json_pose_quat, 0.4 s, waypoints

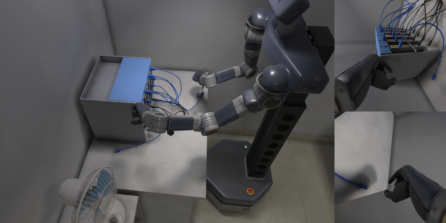R 321 -253 98, -32 -53 -78, 84 -55 3, 11, tips 15 29 124, 15 65 125, 6 43 74, -10 40 66, -21 39 60. L 639 243 308, 72 -4 -69, 1 100 -5, 9, tips 15 -30 124, 15 -64 125, 7 -43 74, -10 -40 66, -22 -39 59. Base. Camera 391 948 1234, 8 -63 -77, -99 -11 -2
{"right": {"position": [0.321, -0.253, 0.098], "rotation": [0.167, 0.832, 0.446, -0.284], "gripper": 0.011, "thumb": [0.015, 0.029, 0.124], "index": [0.015, 0.065, 0.125], "middle": [0.006, 0.043, 0.074], "ring": [-0.010, 0.040, 0.066], "little": [-0.021, 0.039, 0.060]}, "left": {"position": [0.639, 0.243, 0.308], "rotation": [0.392, -0.005, 0.920, -0.026], "gripper": 0.009, "thumb": [0.015, -0.030, 0.124], "index": [0.015, -0.064, 0.125], "middle": [0.007, -0.043, 0.074], "ring": [-0.010, -0.040, 0.066], "little": [-0.022, -0.039, 0.059]}, "base": [0.000, 0.000, 0.000]}

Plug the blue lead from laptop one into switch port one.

{"right": {"position": [0.313, -0.225, 0.016], "rotation": [0.237, 0.753, 0.524, -0.320], "gripper": 0.010, "thumb": [0.015, 0.028, 0.124], "middle": [0.006, 0.044, 0.074]}, "left": {"thumb": [0.016, -0.030, 0.124], "middle": [0.007, -0.044, 0.074], "little": [-0.021, -0.039, 0.059]}}
